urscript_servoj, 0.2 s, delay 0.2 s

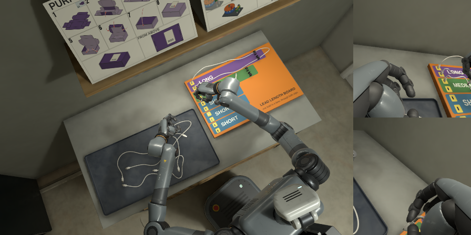R joints 31 26 -14 100 40 -80 23, 647 -147 134, -6 30 -95, 98 21 1, 0, tips 16 33 108, 24 49 109, 6 44 64, -13 42 57. L joints 48 53 -52 101 77 -40 61, 624 29 131, -22 -73 -65, -98 14 17, 9, tips 18 -28 107, 26 -64 109, 6 -44 74, -13 -40 67. Torso joints 648. Base. Camera 286 218 1508, 25 -14 -96, -63 -77 -5
servoj([0.5395, 0.4485, -0.2375, 1.7460, 0.6967, -1.3918, 0.4094]) # right
rq_move(255) # right
set_thumb([0.016, 0.033, 0.108]) # right
set_index([0.024, 0.049, 0.109]) # right
set_middle([0.006, 0.044, 0.064]) # right
set_ring([-0.013, 0.042, 0.057]) # right
servoj([0.8341, 0.9176, -0.9066, 1.7666, 1.3433, -0.7009, 1.0682]) # left
rq_move(231) # left
set_thumb([0.018, -0.028, 0.107]) # left
set_index([0.026, -0.064, 0.109]) # left
set_middle([0.006, -0.044, 0.074]) # left
set_ring([-0.013, -0.040, 0.067]) # left
set_torso([0.648])
set_base([0.000, 0.000, 0.0000])

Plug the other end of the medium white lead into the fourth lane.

servoj([0.6950, 0.5260, -0.2829, 1.5187, 0.9869, -1.3687, -0.1701]) # right
rq_move(254) # right
set_thumb([0.020, 0.051, 0.099]) # right
set_index([0.023, 0.034, 0.097]) # right
set_ring([-0.013, 0.041, 0.058]) # right
servoj([0.8015, 0.9481, -0.8488, 1.6821, 1.5707, -0.7334, 0.7902]) # left
rq_move(232) # left
set_thumb([0.018, -0.029, 0.107]) # left
set_ring([-0.013, -0.040, 0.066]) # left
set_base([0.000, 0.000, -0.0004])
